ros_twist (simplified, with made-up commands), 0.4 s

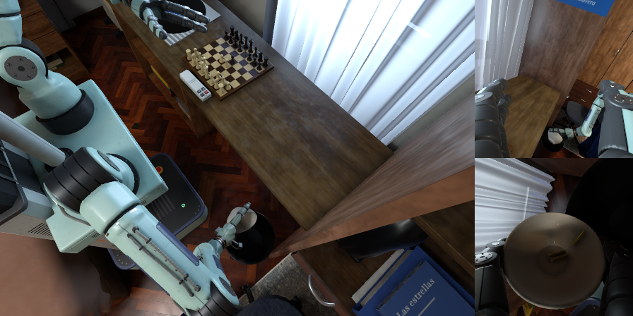R 353 -423 458, 75 18 -64, -60 -25 -76, 146, tips 0 -87 178, 15 82 179, -15 81 179. L 489 30 1123, 27 -96 -7, -87 -27 42, 152, tips 0 92 177, 15 -91 178, -15 -91 178. Camera 221 -578 1628, 24 33 -91, 79 -61 -1

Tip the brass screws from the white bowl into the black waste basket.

right_twist: {linear: {x: 0.013, y: -0.029, z: 0.013}, angular: {x: 0.60, y: -0.16, z: -0.37}}
right_gripper: {position: 0.131}
right_thumb: {thumb_x: 0.000, thumb_y: 0.000, thumb_z: 0.000}
right_index: {index_x: 0.000, index_y: 0.000, index_z: 0.000}
right_middle: {middle_x: 0.000, middle_y: 0.000, middle_z: 0.000}
left_twist: {linear: {x: 0.000, y: 0.000, z: 0.000}, angular: {x: 0.00, y: 0.00, z: 0.00}}
left_gripper: {position: 0.152}
left_thumb: {thumb_x: 0.000, thumb_y: 0.000, thumb_z: 0.000}
left_index: {index_x: 0.000, index_y: 0.000, index_z: 0.000}
left_middle: {middle_x: 0.000, middle_y: 0.000, middle_z: 0.000}
